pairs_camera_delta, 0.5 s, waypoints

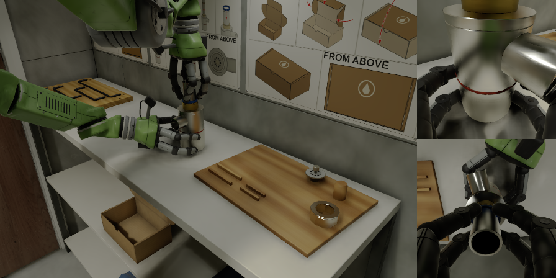R -47 -112 842, 2 90 43, -60 -33 72, 12, tips 19 -13 146, 18 15 146, -18 14 146, -18 -16 146. L -44 -6 895, 96 13 26, 18 44 -88, 56, tips 18 37 146, 18 -35 146, -18 -36 146, -18 38 146. Base. Camera 426, -3 -89 -45

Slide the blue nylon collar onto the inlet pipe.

R: position x=+0 y=-1 z=+0 rotation rx=+0.0 ry=+0.4 rz=+0.2 grip=+14 thumb thumb_x=-1 thumb_y=-9 thumb_z=+1 index index_x=+0 index_y=+7 index_z=+1 middle middle_x=+0 middle_y=+8 middle_z=+1 ring ring_x=+0 ring_y=-6 ring_z=+0 | L: position x=+0 y=+0 z=+0 rotation rx=+0.1 ry=+0.1 rz=-0.2 grip=-15 thumb thumb_x=+0 thumb_y=-31 thumb_z=-9 index index_x=+1 index_y=+47 index_z=-22 middle middle_x=+1 middle_y=+47 middle_z=-21 ring ring_x=+1 ring_y=-47 ring_z=-17 | base forward=+0 left=+0 turn_left=+0.0
